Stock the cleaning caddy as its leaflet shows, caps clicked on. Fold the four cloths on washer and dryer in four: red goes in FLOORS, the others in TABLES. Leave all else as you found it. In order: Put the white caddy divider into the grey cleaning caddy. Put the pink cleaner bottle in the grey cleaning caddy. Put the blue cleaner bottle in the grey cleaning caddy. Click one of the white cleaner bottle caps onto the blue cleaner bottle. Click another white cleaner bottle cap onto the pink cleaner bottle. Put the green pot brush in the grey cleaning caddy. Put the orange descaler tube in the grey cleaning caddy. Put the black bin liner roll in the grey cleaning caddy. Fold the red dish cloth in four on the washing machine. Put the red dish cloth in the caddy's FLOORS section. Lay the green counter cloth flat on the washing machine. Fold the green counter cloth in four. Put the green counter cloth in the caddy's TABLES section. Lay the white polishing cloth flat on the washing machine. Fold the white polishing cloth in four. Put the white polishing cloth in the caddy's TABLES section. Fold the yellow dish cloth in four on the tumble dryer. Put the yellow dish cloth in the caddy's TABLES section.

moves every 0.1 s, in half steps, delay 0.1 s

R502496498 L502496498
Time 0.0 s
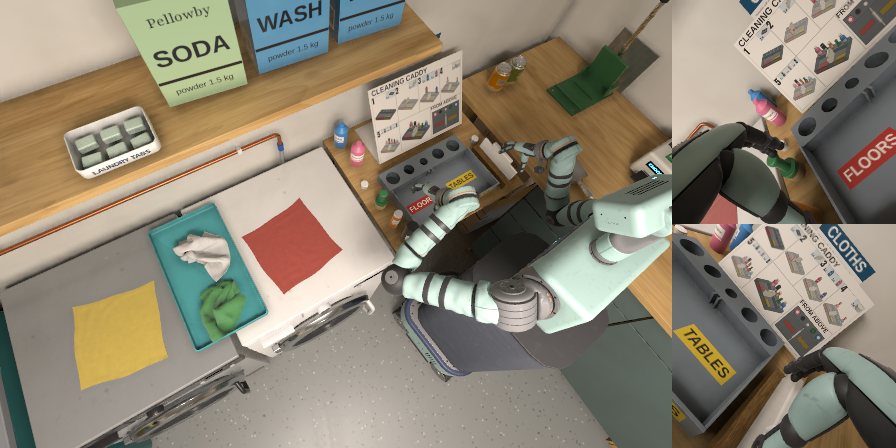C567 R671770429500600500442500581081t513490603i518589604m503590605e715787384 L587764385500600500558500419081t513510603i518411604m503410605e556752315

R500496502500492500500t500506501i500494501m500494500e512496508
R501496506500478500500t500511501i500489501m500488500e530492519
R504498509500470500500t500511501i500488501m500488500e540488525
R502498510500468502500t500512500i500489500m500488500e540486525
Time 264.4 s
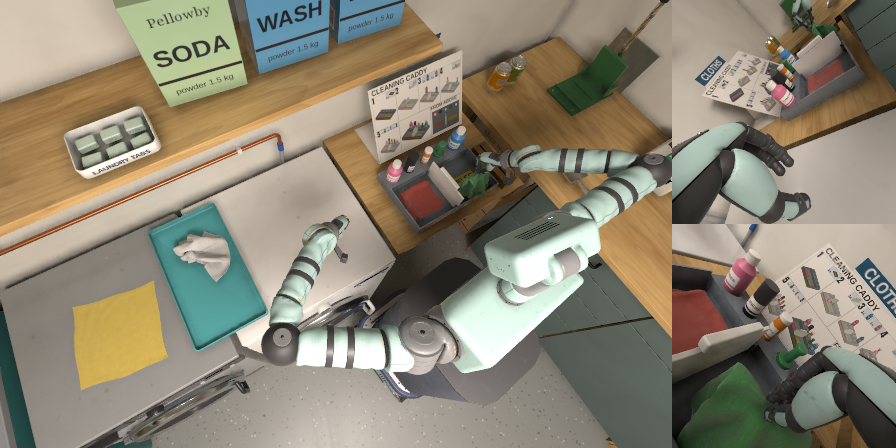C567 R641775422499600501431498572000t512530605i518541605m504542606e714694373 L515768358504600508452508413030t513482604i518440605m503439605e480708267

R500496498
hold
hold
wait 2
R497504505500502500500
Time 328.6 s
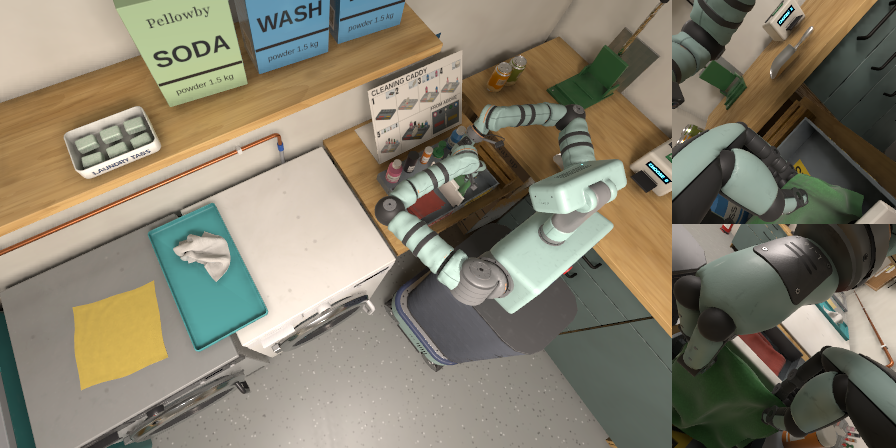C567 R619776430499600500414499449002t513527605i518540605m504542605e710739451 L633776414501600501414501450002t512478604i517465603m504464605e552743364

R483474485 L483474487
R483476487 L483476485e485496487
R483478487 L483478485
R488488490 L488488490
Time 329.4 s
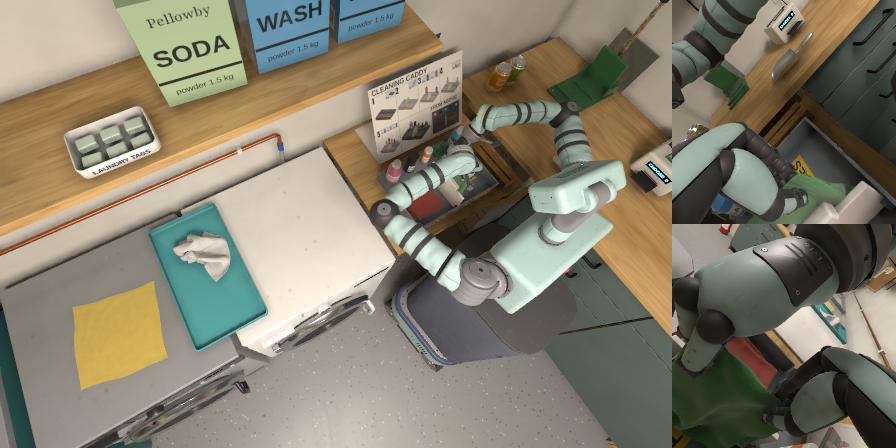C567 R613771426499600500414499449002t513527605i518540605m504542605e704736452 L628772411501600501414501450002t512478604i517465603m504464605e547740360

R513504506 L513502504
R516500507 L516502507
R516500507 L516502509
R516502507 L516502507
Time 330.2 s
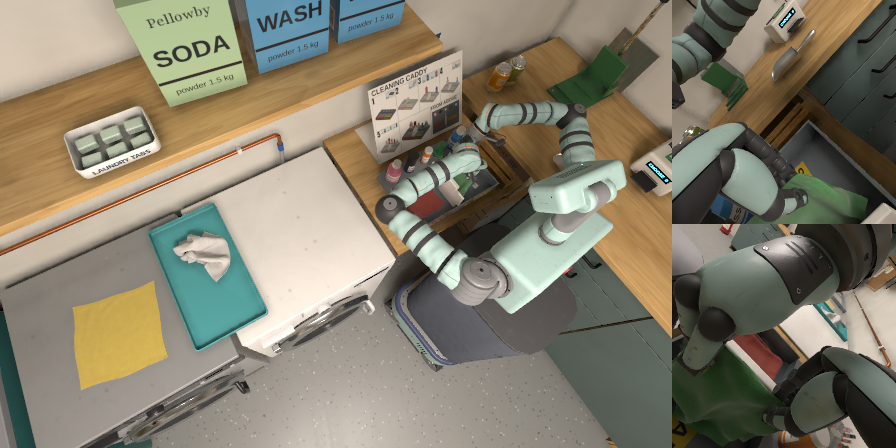C567 R620774430499600500414499449002t513527605i518540605m504542605e710737452 L634774415501600500414501450002t512478604i517465603m504464605e552741364

R515500505 L516502507
R514500508 L514502508
R513502506 L513500506
R509500502
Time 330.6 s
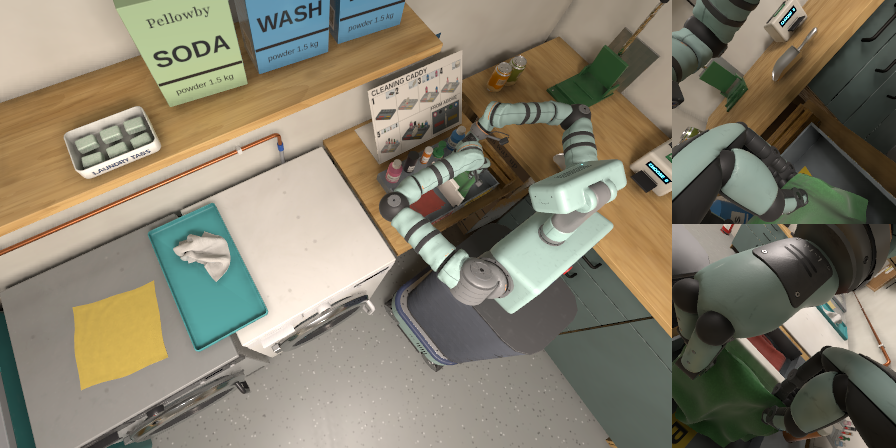C567 R623775432499600499414499449002t513527605i518540605m504542605e714737451 L637775417501600500414501450002t512478604i517465603m504464605e555742367

L502498498
hold
hold
hold
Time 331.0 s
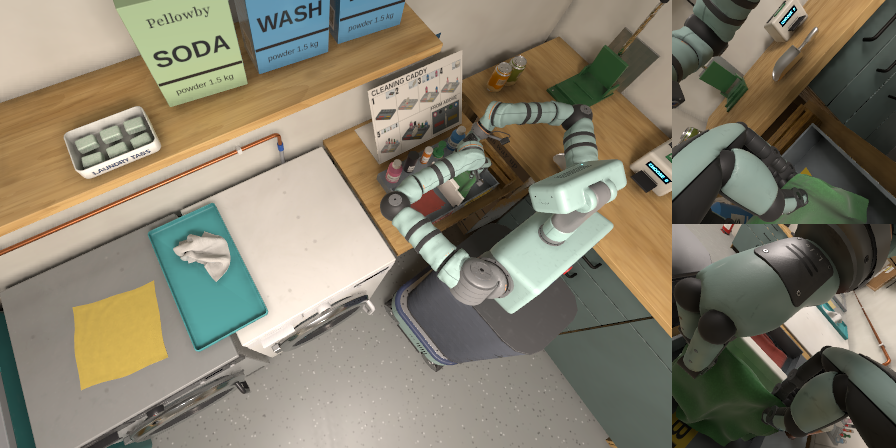C567 R624775433499600499414499449002t513527605i518540605m504542605e715737451 L638775417501600501414501450002t512478604i517465603m504464605e556742368

hold
hold
L499496496
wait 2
R513482506 L513482506
R527466515 L527466515
R534460518 L534460518
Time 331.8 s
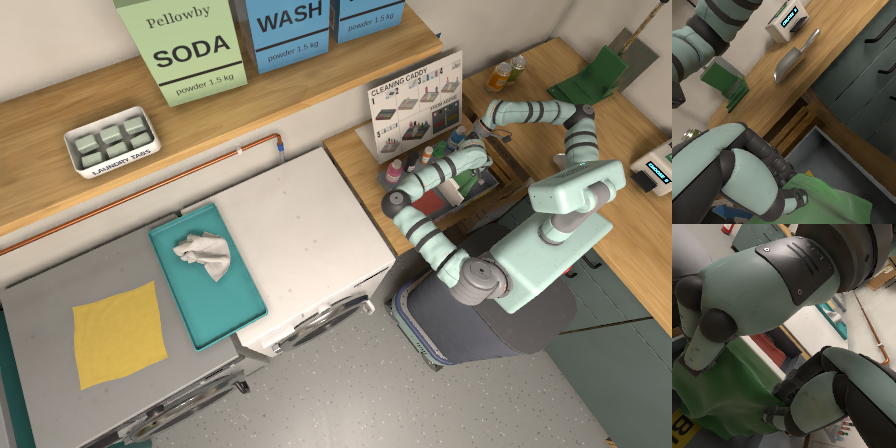C567 R626773434499600500414499449002t513527605i518540605m504542605e717736450 L640773418501600500414501450002t512478604i517465603m504464605e557741369

R536460517 L536460517
R534460518 L534460518
R532462518 L532462518
R532470518 L532470518
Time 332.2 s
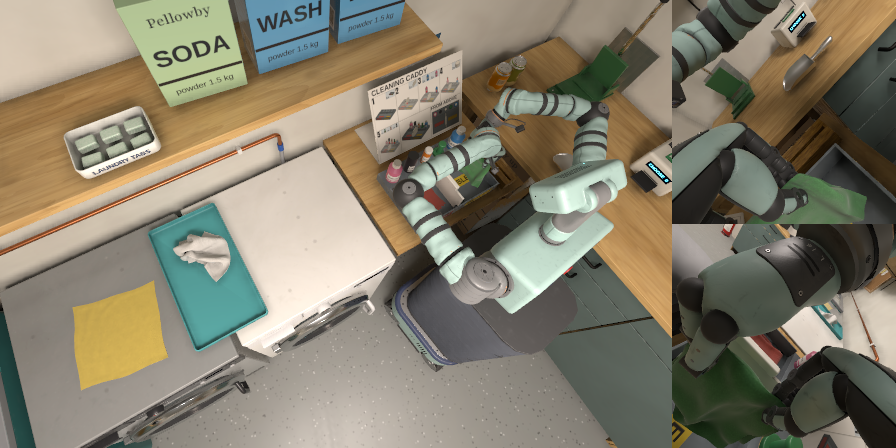C567 R633764439498600500414498449002t513527605i518540605m504542605e724731448 L648764423501600500414501450002t512478604i517465603m504464605e564734374

R534480520 L534480520
R537484521 L538484519
R539484521 L539484521
R539482521 L537484521
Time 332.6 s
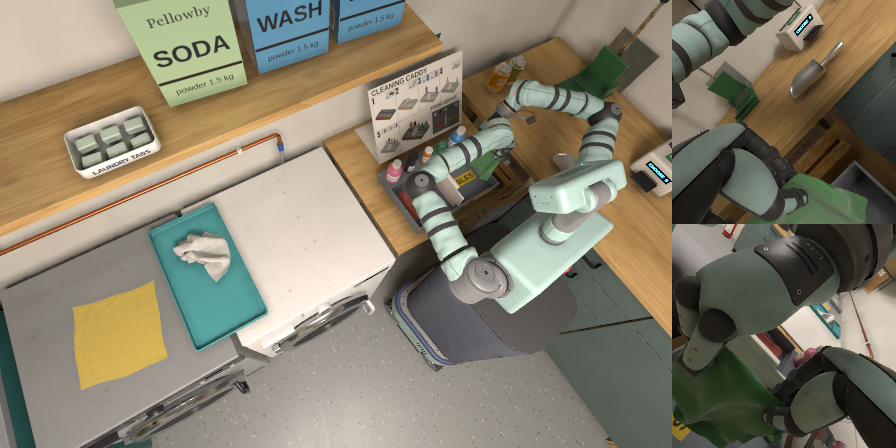C567 R641760444498600499414498449002t513527605i518540605m504542605e730727445 L656760428501600500414501450002t512478604i517465603m504464605e573730378

R536486519 L536486519
R534498518 L534498518
R532512518 L532510516
R530518517 L530516517
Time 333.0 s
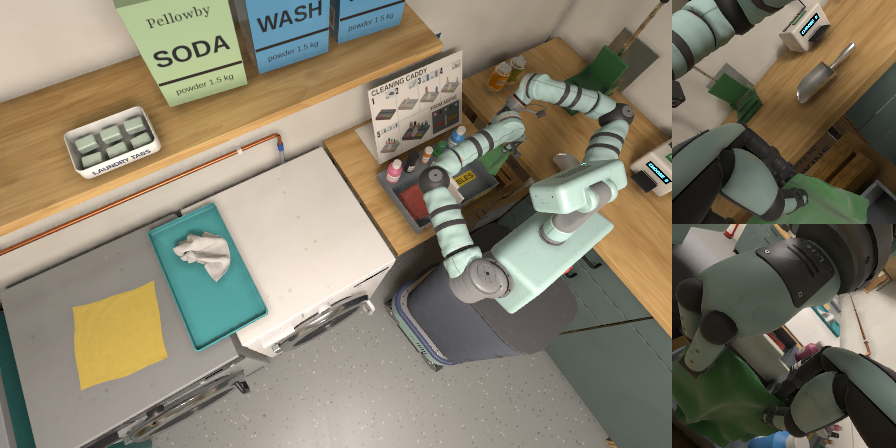C567 R650759449498600500414498449002t513527605i518540605m504542605e737724441 L664760433501600500413501450002t512478604i517465603m504464605e582728381

R527518515 L527518515
R516522507 L518522507
R504526499 L504526497
R497526494 L495528495
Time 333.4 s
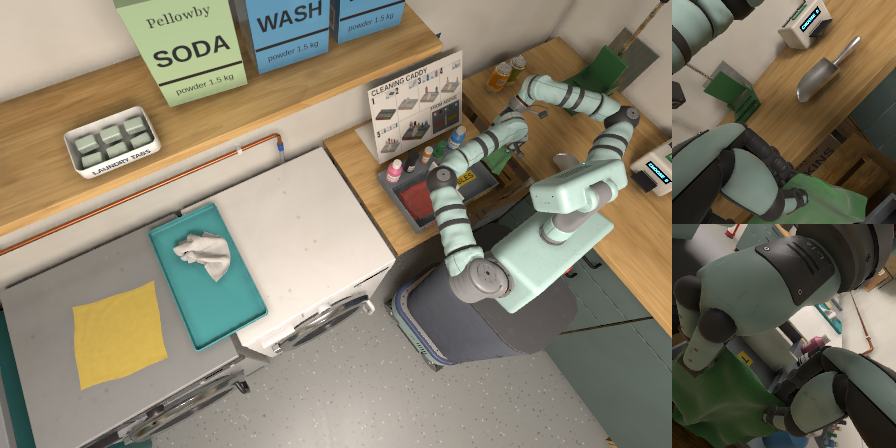C567 R654765452499600499414498449002t513527605i518540605m504542605e740724439 L669765436501600500414501450002t512478604i517465603m504464605e589731383

R493526493 L493526493
R486520491500500500500 L488520488
R480514483498500502500 L480514483
R478510482 L476512482498500502500
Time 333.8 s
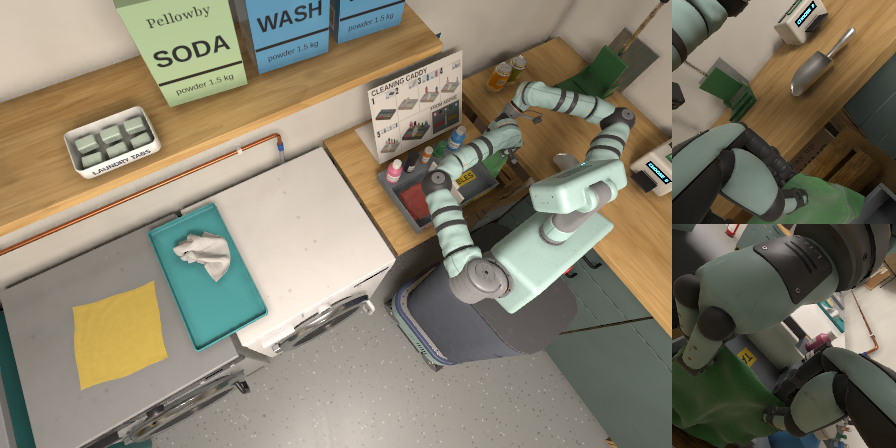C567 R652771451498600499414498449002t513527605i518540605m504542605e740727439 L666771435501600501414501450002t512478604i517465603m504464605e586735382

R476510482 L474510483
R476510482500500502500e487510509 L476510482498500502500
R476510482499500504500e485510509 L476510482
R476510482 L476510482498500502500
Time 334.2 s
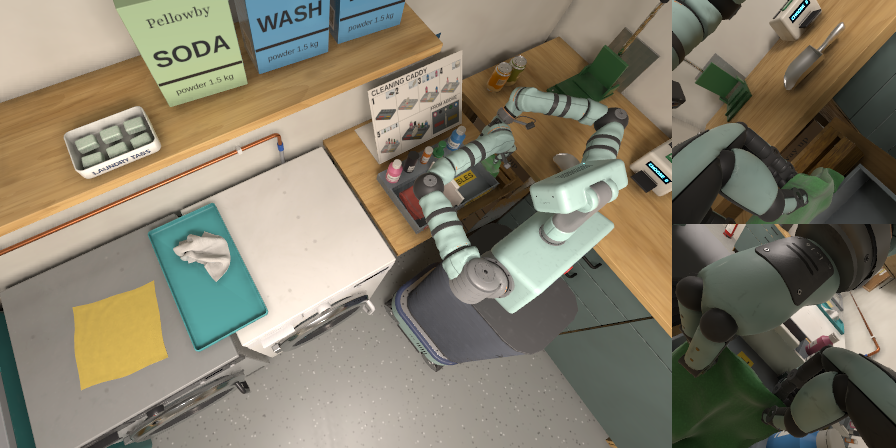C567 R647774447497600498414496449002t513527605i518540605m504542605e737730441 L661774432499600500414499450002t512478604i517465603m504464605e581737381

R476510482498500502500 L476512482
R474512483499500504500 L474514483499500504500
R474518481497500505500 L474518481497500507500
R476518480497500507500 L474518481495500507500
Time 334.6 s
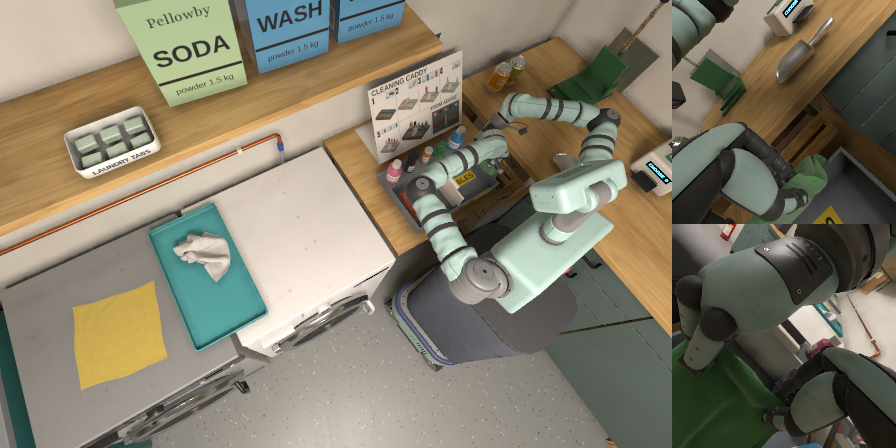C567 R641777444494600497414494449002t513527605i518540605m504542605e734733443 L655778428497600499414497450002t512478604i517465603m504464605e575738379

R476516480497500507500 L476518480495500505500
R474516483497500507500 L476518482497500505500
R474518483497500507500 L474518483497500507500
R474518481497500505500 L474518481495500507500
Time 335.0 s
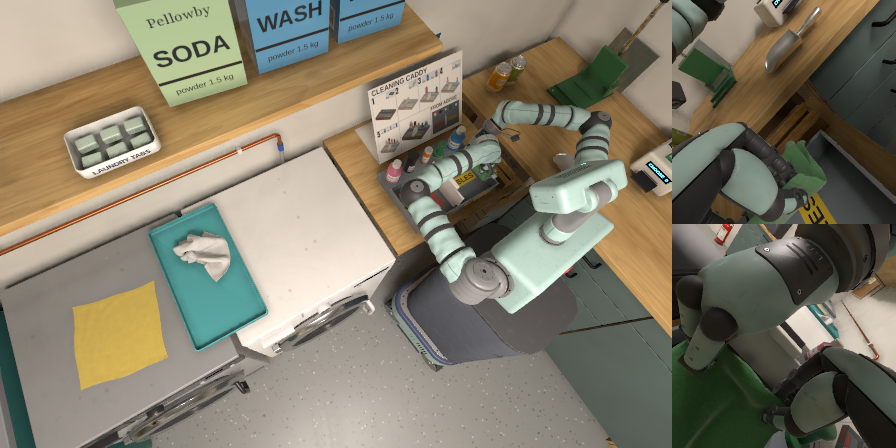C567 R636782440490599494415488449002t513527605i518540605m504542605e731738445 L650782425493600496414492450002t512478604i517465603m504464605e571740377

R476516482497500505500 L476518482497500505500
R486508489 L486510489499500504500
L495500495498500502500
hold
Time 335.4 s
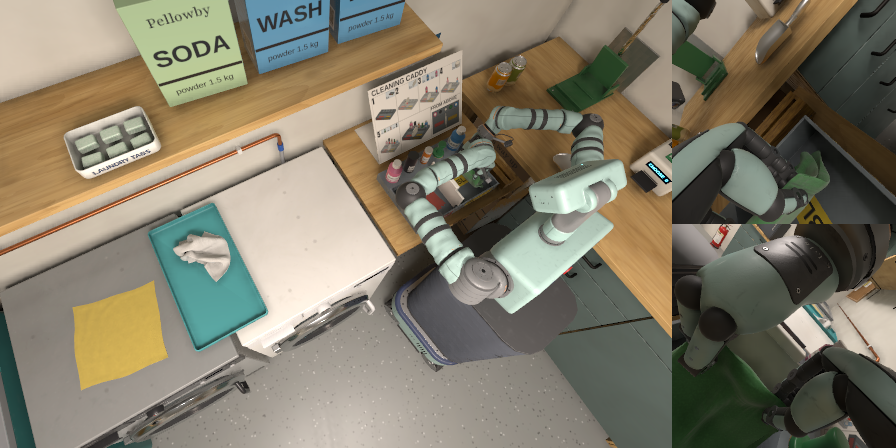C567 R631785438487599492415485450002t513527605i518540605m504542605e728743446 L645786422489599494414487450002t512478604i517465603m504464605e568741375

hold
R490508490499500504500 L488510490498500502500
R478520484495500507500 L477520484497500505500
R474524483495500507500 L474524483497500507500
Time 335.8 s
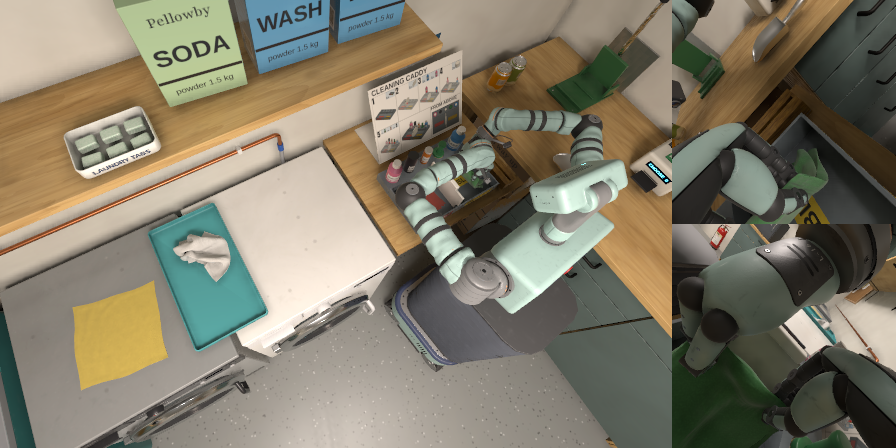C567 R630787437485598491415483450002t513527605i518540605m504542605e727744446 L644788421488599493415486450002t512478604i517465603m504464605e567741375

R474522483497500507500 L476524482497500507500
R476522480497500507500 L476522482495500507500
R476522480495500507500 L476524480495500507500
R476522482495500507500 L476524480495500507500
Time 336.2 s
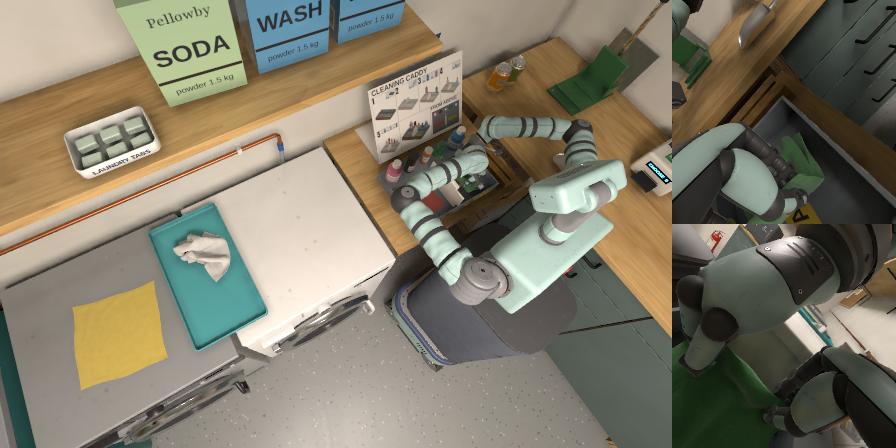C567 R624793433480597488416477450002t513527605i518540605m504542606e724751446 L638793418483598490415480451002t512478604i517465603m504464605e564742373

R478522484497502507500 L476522482495500507500
R486518489 L486518489
R495512495500500502500 L497512494
R499510496 L500510498
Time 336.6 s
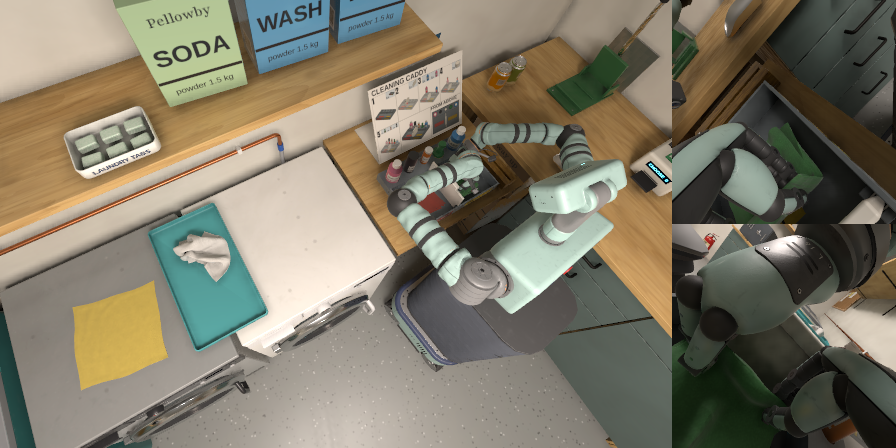C567 R620797431477596486417473452002t513527605i518540605m504542606e721756445 L634798415479597487416476451002t512478604i517465603m504464605e562744371

R502508498 L500510498
R502504498
hold
hold
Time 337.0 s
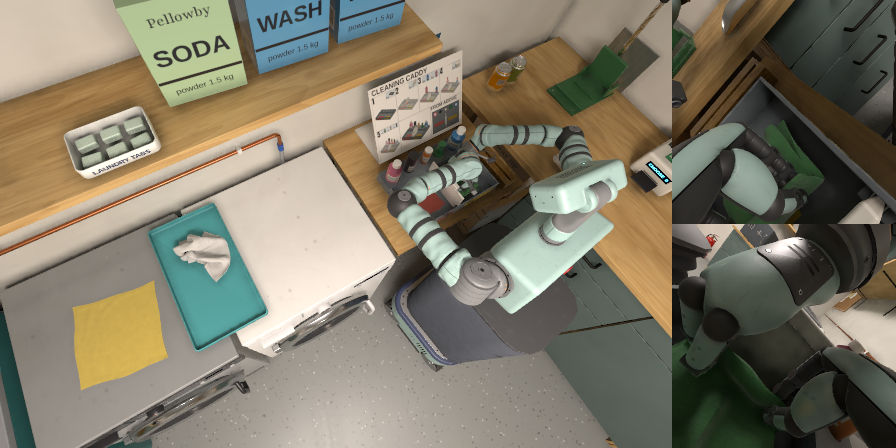C567 R620799431476596486417472451002t513527605i518540605m504542606e721758445 L634800415479597487416476451002t512478604i517465603m504464605e562746371

hold
Rt500510497i499495498m500498498 Li500501499m500500499
Rt500505498i499502500m500504499 Lt501495499i501493502m499493500
Rt500499500i500512501m500510500 Lt500497500i501485503m499487501
Rt500496500i499512500m500511500 Lt500499501i500485502m500486501
Ri500513499m500509500 Li500486501m500487501
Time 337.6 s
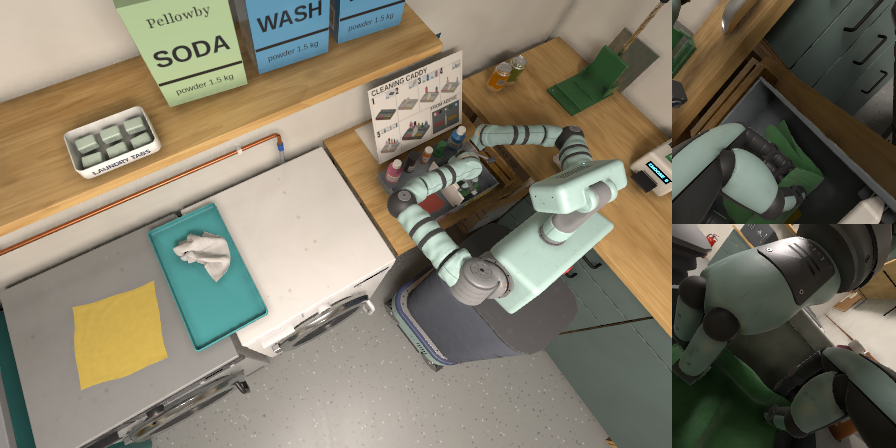C567 R620799431476596486417472451007t513528604i518546605m504549605e721758445 L634800415479597487416476451007t513475604i518455605m503455605e562746371

Ri500506500m500504500 Li500492500m500492500
Li500496500
hold
hold
hold
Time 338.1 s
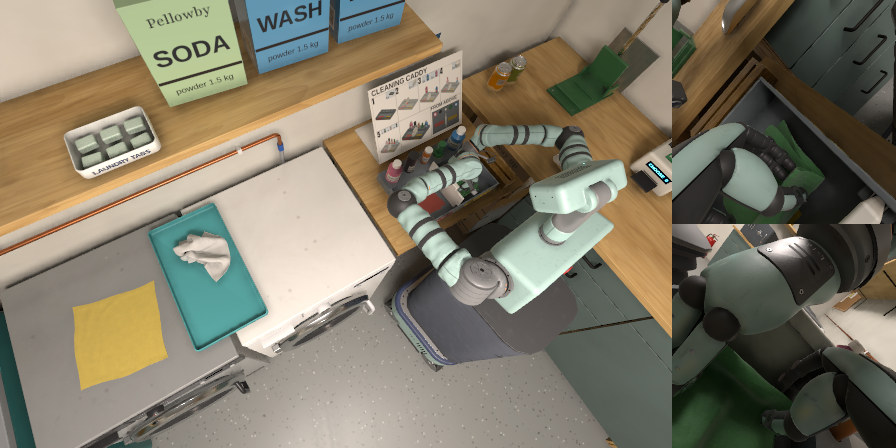C567 R620799431476596486417472451018t513524604i518555605m504555605e721758445 L634800415479597487416476451019t513476605i518445605m503445605e562746371

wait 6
R499488496 L499488496
R499476496 L499478496
R500472498 L500474498
R499474496 L500472498
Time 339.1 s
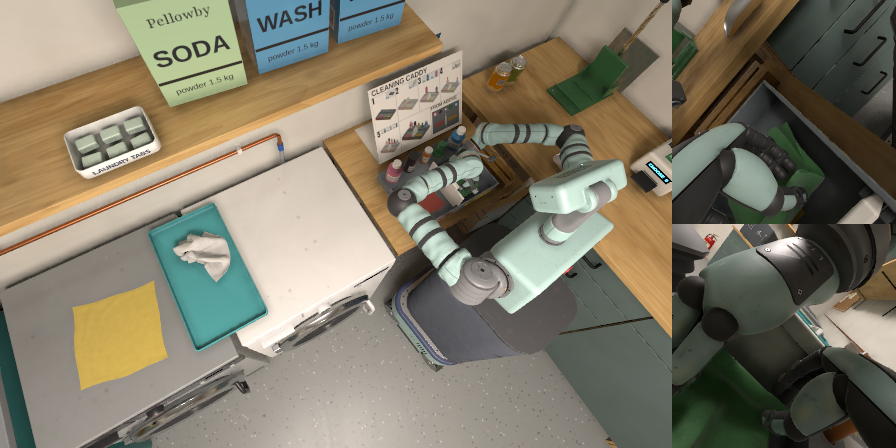C567 R620797431476596486417473451018t513524604i518555605m504555605e721757445 L634798415479597487416476451019t513476605i518445605m503445605e562744371

R499472496 L502472498
R500470498 L499470496e498492500
R504454501501502496500 L498454492505498495500
R511438502503506493500 L498438488508496488500
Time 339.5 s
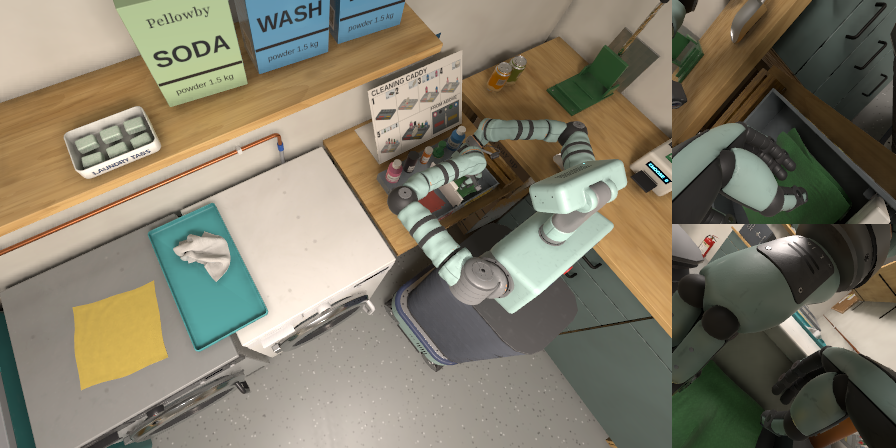C567 R621791431477596486417473452018t513524604i518555605m504554605e721754446 L634791415480597488416476451019t513476605i518445605m503445605e561741372

R513432504504508491500 L495432487508496486500
R513430504504508491500 L498432488508496486500
R515430503505506493500 L498432488509496486500
R515432505505506493500 L498432488509496486500
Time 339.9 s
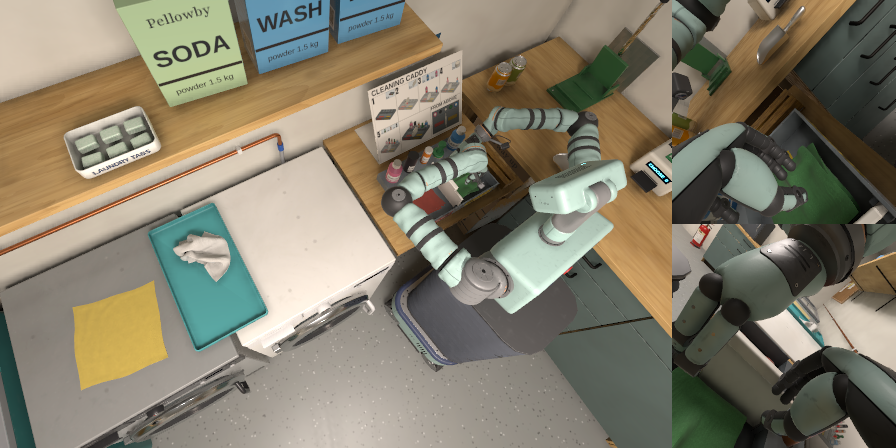C567 R624776432482598491413480456018t513524604i518555605m504554605e723742448 L634777413490599494416488447019t513476605i518445605m503445605e556736368

R513432506504508491500e504446501 L498432488508496486500
R511436504504508491500 L498436488508496488500
R506458501 L498460490505498493500
hold
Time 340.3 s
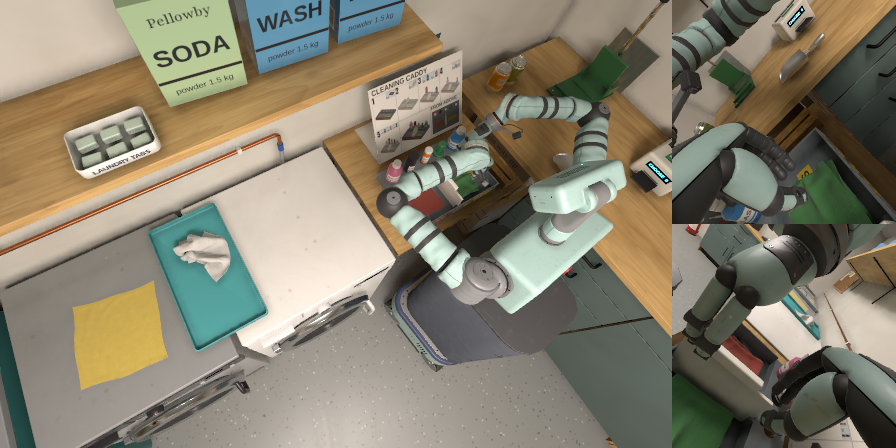C567 R627762434487599495409486460018t513524604i518555605m504554605e725731448 L634763411500600500417500444019t513476605i518445605m503445605e551730364

L500496498
hold
hold
B500503500
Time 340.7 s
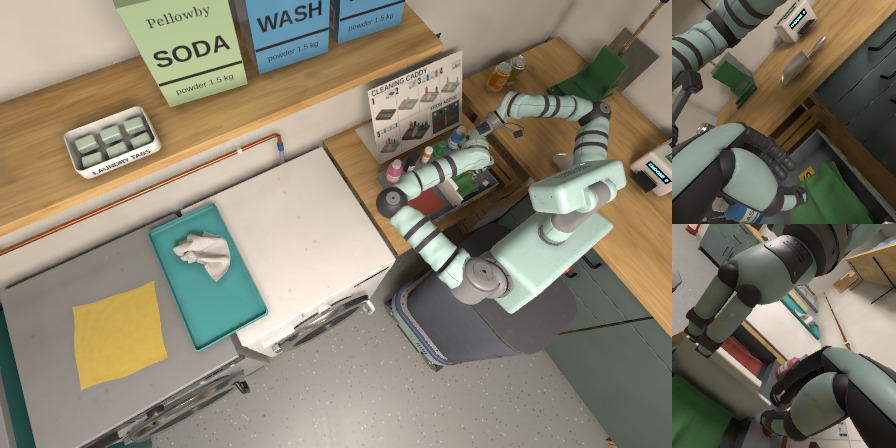C567 R627762434487599495409486460018t513524604i518555605m504554605e725730448 L634763411500600500417500444019t513476605i518445605m503445605e551730364

B500509500
B500516500
R495496493 B500523500
B500529500
